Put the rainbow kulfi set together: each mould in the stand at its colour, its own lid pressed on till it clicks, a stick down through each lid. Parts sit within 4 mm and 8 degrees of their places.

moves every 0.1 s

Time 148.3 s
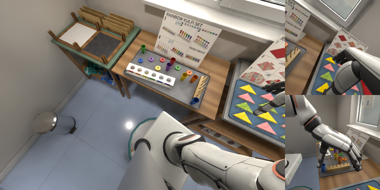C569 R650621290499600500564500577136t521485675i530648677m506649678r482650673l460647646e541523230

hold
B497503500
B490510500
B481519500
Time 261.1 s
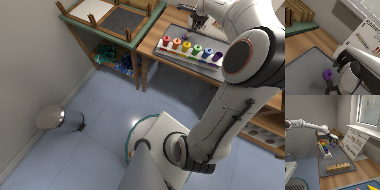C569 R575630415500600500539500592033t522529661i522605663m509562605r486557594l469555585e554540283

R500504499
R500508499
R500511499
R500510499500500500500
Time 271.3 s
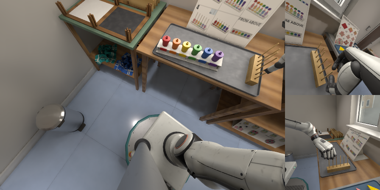C569 R657604322509600503595490530008t524544654i526584655m509562604r486557592l470556583e549524233

R500509500t500505501r500500501l500500501
R500508499t500504501
R500505499t501504498i501496498m500500499r500500499l500500499
R500502499t501508496i502490496m500500496r500500496l501501496
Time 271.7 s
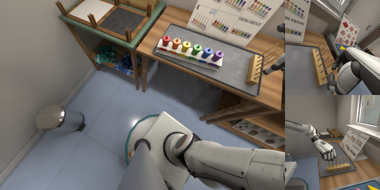C569 R657607322509600503595490530001t525549653i526582655m509561604r486557593l469556584e550524234

Rt500500501i500501500m500501501r500500501l501500500
Rr500500502
hold
Rt500499500l500500501
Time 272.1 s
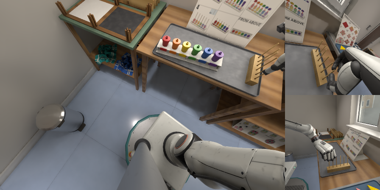C569 R657607322509600503595490530003t524549655i526584656m509562606r486557594l470555584e550524234

Rt500506500i500496501
hold
Rt500505500i500495500
Rt500504500i501494500
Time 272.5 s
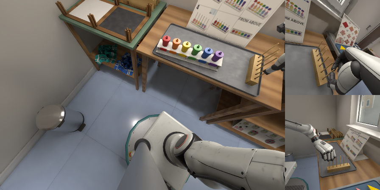C569 R657607322509600503595490530000t525555655i526580657m509562605r486557594l470556585e550524234

hold
Rt500499499i500499499
Rt500501498i500498498m500500498r500500498l500500498
Rm500499495r500500496l501500496
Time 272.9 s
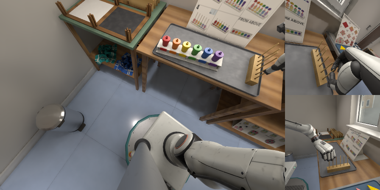C569 R657607322509600503595490530000t524555654i526578657m509562604r486557593l470556583e550524234

Rt500503499r500500496
Ri500498499m500500495r500500496l501501496
Rm500500496r500501496
Rm500500496l500501497
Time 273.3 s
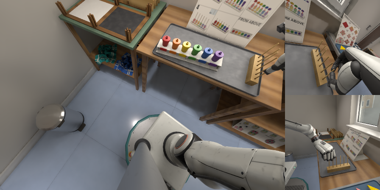C569 R657607322509600503595490530000t524555654i526578657m509562598r486557587l470557579e550524234

Rt501502499m500501497r500501497
R500493500
R500481500
R498469500
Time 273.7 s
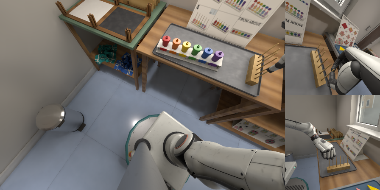C569 R657602322509600503595490530000t525555654i526578657m509563596r486558585l470557577e549524234

R496460501
R491459504
R483462508
R474468513
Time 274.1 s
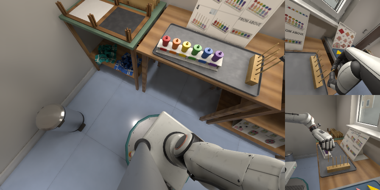C569 R651585325510599503595490530000t525555654i526578657m509563596r486558585l470557577e547524231

R466473517500499500500
R461481520
R457486522500499501500
R455491524
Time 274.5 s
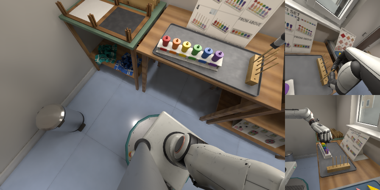C569 R634577334510599503595489531000t525555654i526578657m509563596r486558585l470557577e545524228

R454494525500498501500
R453498524
R454500523
R453501525
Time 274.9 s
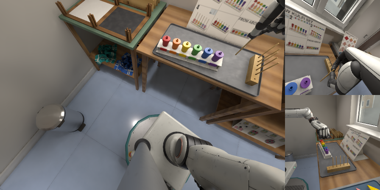C569 R614576344511599504594489532000t525555654i526578657m509563596r486558585l470557577e547524228

R453501525500498502500
R453501524
R453501524500498501500
R454501524
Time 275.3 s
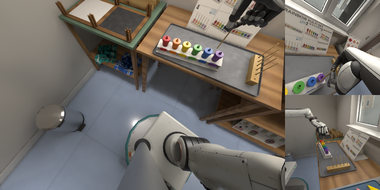C569 R594576355511599504593489534000t525555654i526578657m509563596r486558585l470557577e549524233

R454501524
R454501524500498502500
R454501524
R454500524500498501500
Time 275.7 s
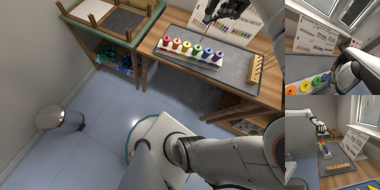C569 R576576364510599504593489535000t525555654i526578657m509563596r486558585l470557577e548524242

R453501524
R453501524
R454501524500499501500
R455502523
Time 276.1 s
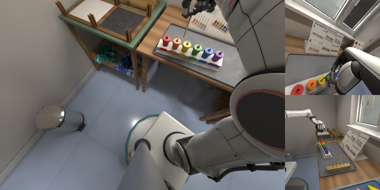C569 R554576376510599504593489536000t525555654i526578657m509563596r486558585l470557577e544527255

R455503523500499501500
R460506521
R470509516500499501500
R481509510
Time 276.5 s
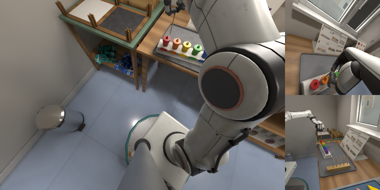C569 R538579384510599503592489537000t525555654i526578657m509563596r486558585l470557577e537531267

R492504504501499501500
hold
hold
hold
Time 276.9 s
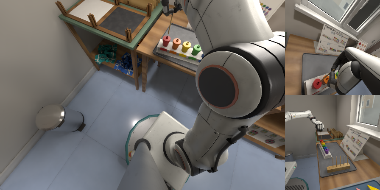C569 R537580385509599504592490537000t525555654i526578657m509563596r486558585l470557577e536532268

hold
hold
R501499498
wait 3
R500503500
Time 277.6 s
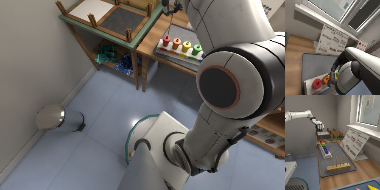C569 R537580384509599504592490537000t525555654i526578657m509563596r486558585l470557577e537532267

R499507501
R499508500
R500506499
R501505499
